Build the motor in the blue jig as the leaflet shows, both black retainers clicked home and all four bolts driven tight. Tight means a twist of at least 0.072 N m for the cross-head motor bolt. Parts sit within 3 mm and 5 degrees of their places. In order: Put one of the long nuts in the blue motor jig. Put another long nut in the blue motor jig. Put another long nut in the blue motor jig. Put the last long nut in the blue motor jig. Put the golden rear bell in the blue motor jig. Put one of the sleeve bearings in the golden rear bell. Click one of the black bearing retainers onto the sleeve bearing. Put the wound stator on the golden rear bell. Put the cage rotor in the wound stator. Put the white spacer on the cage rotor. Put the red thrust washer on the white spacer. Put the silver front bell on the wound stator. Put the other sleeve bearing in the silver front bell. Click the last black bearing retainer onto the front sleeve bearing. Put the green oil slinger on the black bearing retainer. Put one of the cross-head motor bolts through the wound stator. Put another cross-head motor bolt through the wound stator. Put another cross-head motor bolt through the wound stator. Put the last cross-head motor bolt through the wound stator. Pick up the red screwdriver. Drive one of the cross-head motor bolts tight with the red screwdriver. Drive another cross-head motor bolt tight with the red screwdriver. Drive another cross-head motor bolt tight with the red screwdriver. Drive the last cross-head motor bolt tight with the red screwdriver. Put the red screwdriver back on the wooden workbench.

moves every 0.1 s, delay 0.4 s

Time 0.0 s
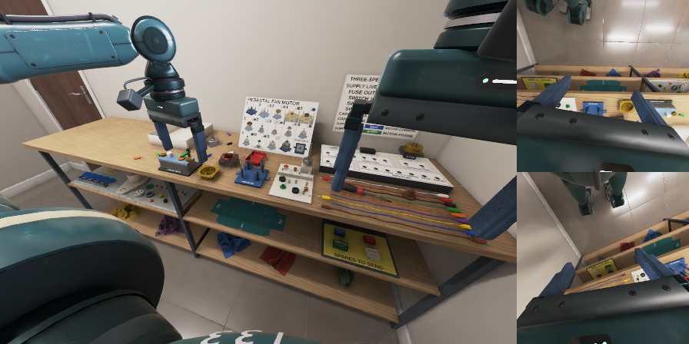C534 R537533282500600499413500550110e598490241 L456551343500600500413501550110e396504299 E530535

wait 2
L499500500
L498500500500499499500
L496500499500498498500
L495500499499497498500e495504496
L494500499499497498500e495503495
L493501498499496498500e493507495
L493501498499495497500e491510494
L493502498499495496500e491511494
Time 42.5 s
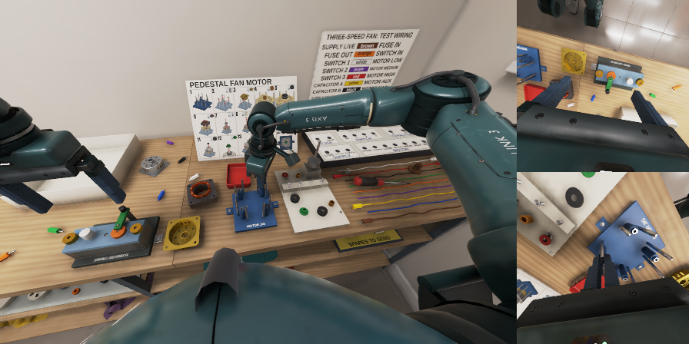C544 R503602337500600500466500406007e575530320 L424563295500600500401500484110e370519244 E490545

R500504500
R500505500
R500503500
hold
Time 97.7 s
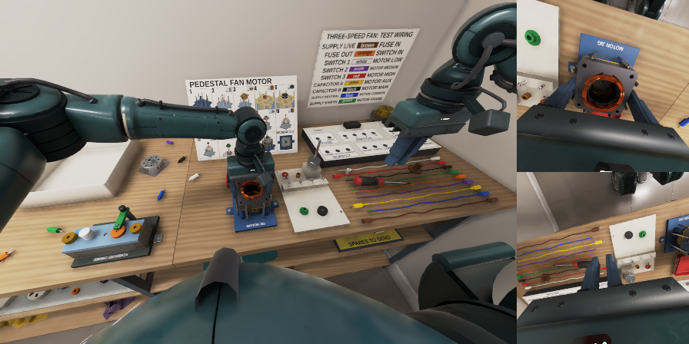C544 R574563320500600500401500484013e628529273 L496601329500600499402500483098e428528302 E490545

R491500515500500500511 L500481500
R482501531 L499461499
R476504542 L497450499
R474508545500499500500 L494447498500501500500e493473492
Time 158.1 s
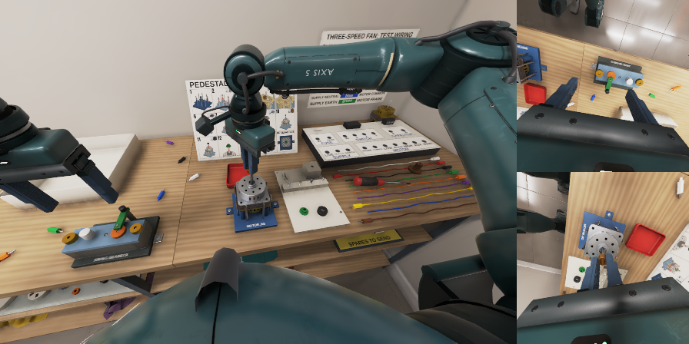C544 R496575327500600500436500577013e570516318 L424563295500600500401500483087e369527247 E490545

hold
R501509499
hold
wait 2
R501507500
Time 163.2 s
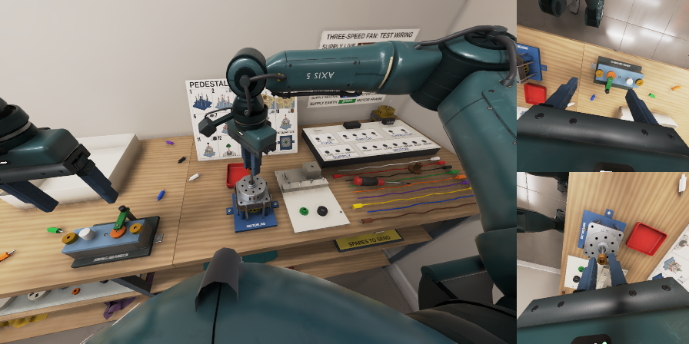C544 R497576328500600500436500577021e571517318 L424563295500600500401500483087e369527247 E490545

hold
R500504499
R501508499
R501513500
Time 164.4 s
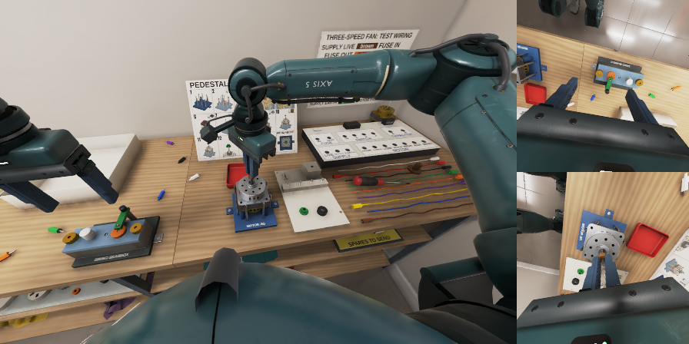C544 R497581328500600501436499577009e571520320 L424563295500600500401500483087e369527247 E490545

R502519500
R502516500
R502515500
hold
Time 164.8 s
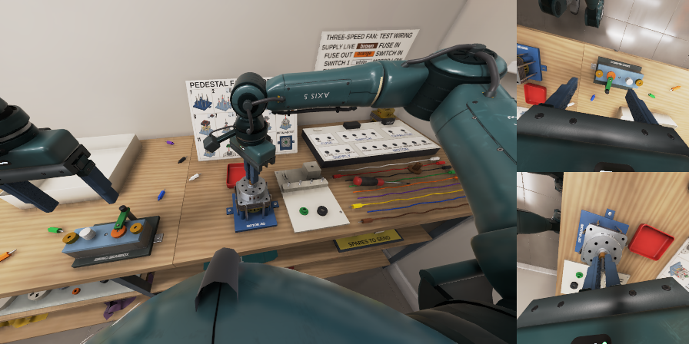C544 R497585328499600501436499577009e571523320 L424563295500600500401500483087e369527247 E490545

hold
R502498500
R502480500e501487497
R502460500500499500500e503478494
R504449499501498500532e504475492
R508448499500496500500
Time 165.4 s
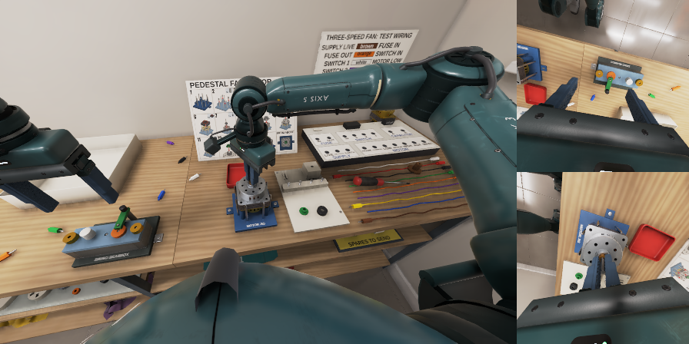C544 R497586328500600500436499577009e571523320 L424563295500600500401500483087e369527247 E490545

R513451499500492500500
R525461497500485500500
R537473496500479500500
R547486495499474499500
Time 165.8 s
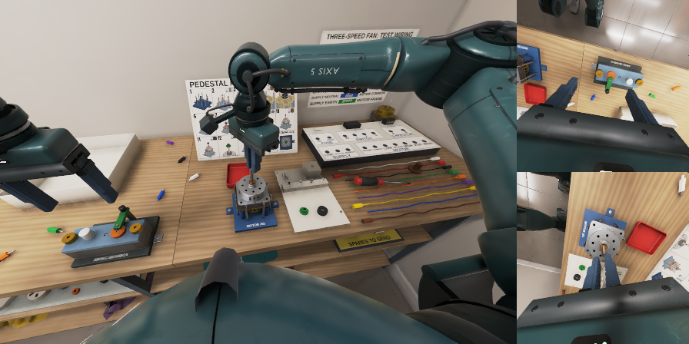C544 R498568328500600501434500575014e573513317 L424562295500600500401500483087e369527247 E490545

R551496495499472499500
R552501495500471499500e546513480
R552502496500470499500e544513477
R551505495500471499500e541516475
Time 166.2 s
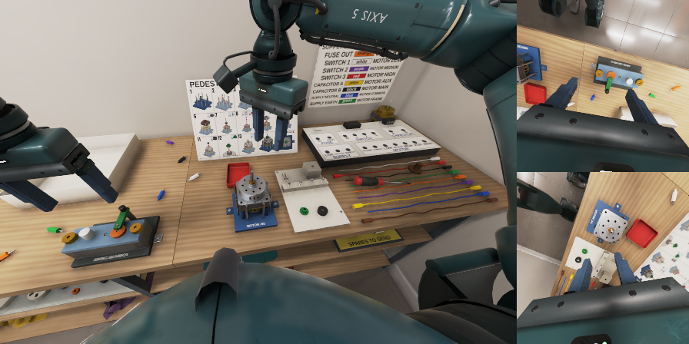C544 R511553326500600501417499556041e586511312 L424562295500600500401501483087e369527247 E490545

R548512496499473499500e538520474
R536527497499479499500
R523542498500487499500
R513550499500492499500
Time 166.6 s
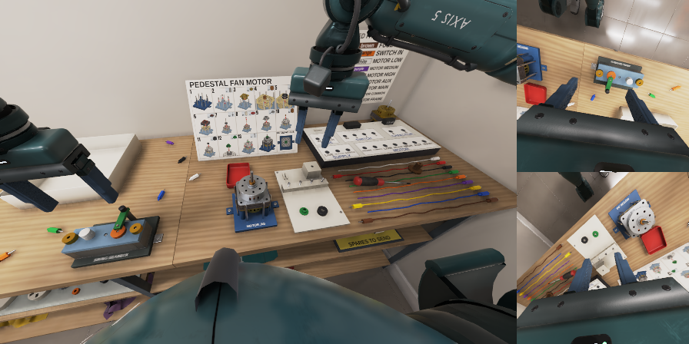C544 R533553324500600500401500515041e606518302 L424563295500600500401501483087e369527247 E490545

R509552500500495500500
R506552500500497500500
R504552500500498500500e504515496
R503552500500498500500e503512497
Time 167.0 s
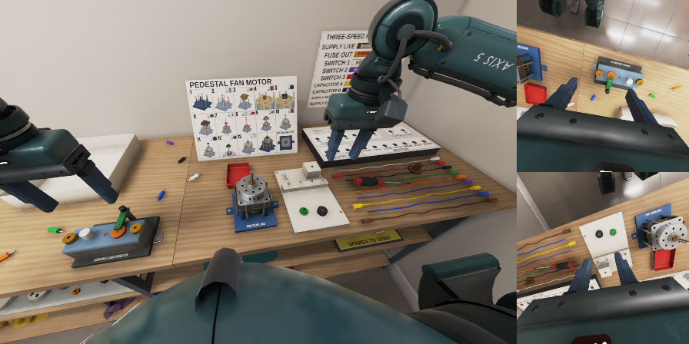C544 R547567323500600500401500488041e616528294 L424563295500600500401500483087e369527246 E490545

R502552500
R502550500
R501544501
R500528501
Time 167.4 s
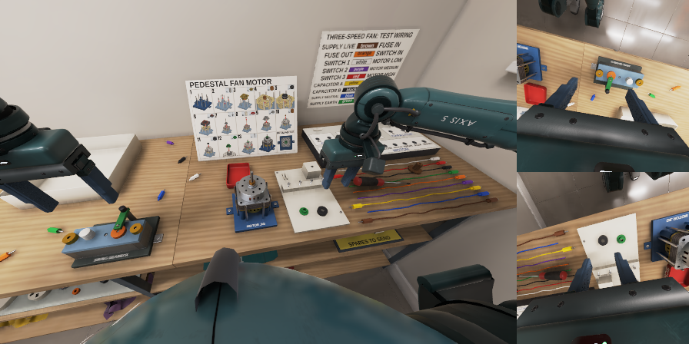C544 R550590323500600500401500483041e618535292 L424563295500600500401500483087e369527247 E490545

R500513500
hold
hold
hold
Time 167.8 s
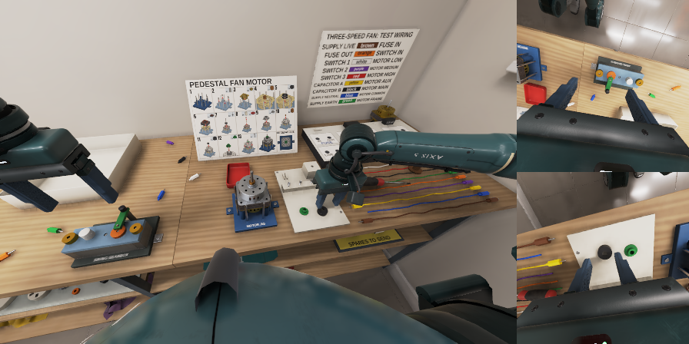C544 R550610322500600499402500483041e618541293 L424563295500600500401500483087e369527247 E490545

hold
hold
R498503500
R497507500
R498509500
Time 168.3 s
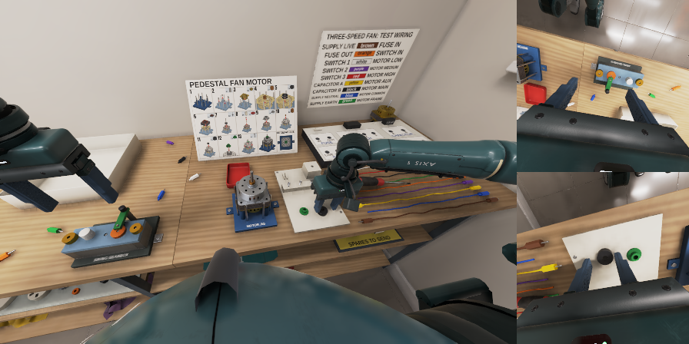C544 R550611323500600500402500483041e618541292 L424563295500600500401500483087e369527247 E490545

R499508500
R500505500
R500502500
hold
R500500500500500500460
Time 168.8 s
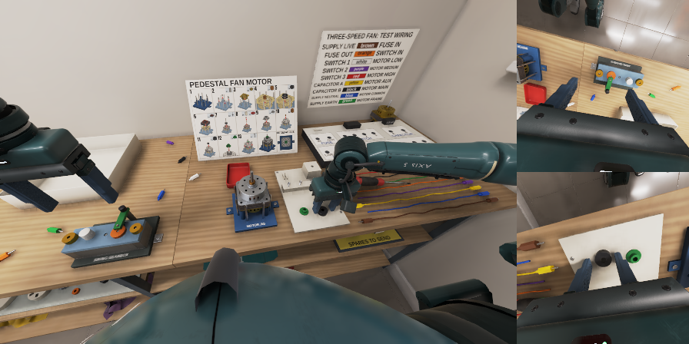C544 R550614323500600500402500483041e617543294 L424563295500600500401500483087e369527247 E490545

R500500500500500500460
R500500500500500500464
hold
hold
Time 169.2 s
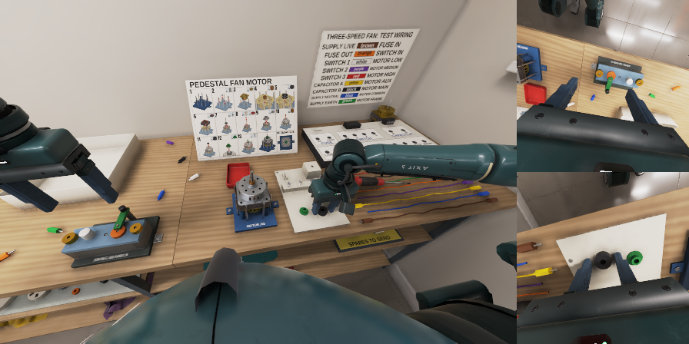C544 R549615323500600500401500483040e617543294 L424563295500600500401500483087e369527247 E490545

hold
R496484500
R490469501
R478463502
R467464503
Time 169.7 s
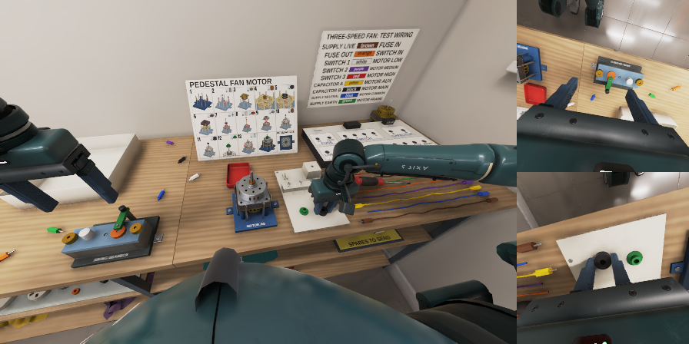C544 R549615323500600500402500483029e617543294 L424563295500600500401500483087e369527247 E490545

R460466503e470485529
R458468503e466484529
R458469504e466483526
R458469504e465484523
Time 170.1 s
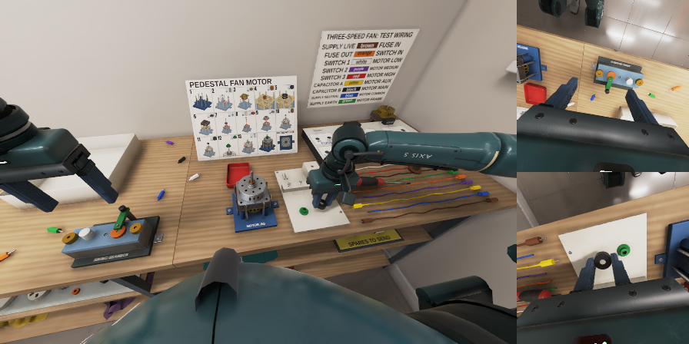C544 R543602323500600500402500483029e611539300 L424563295500600500401500483087e369527247 E490545

R458468504
R458469504
R458469503
R459471503
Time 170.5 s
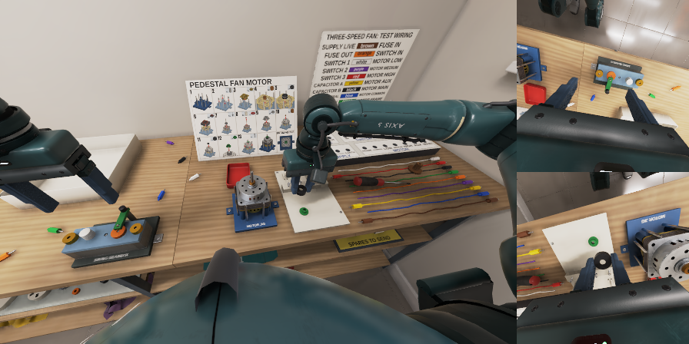C544 R525588325501600500401500483029e596531311 L424563295500600500401500483087e369527247 E490545

R464482503
R471495503
R484503502
R495506501
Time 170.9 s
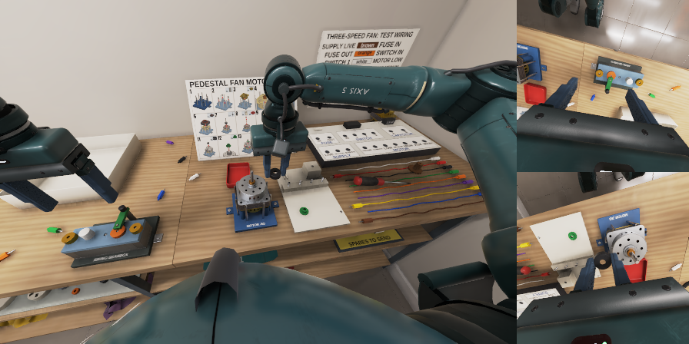C544 R506574327501600500401501483029e578524318 L424562295500600500401500483087e369527247 E490545

hold
hold
hold
hold
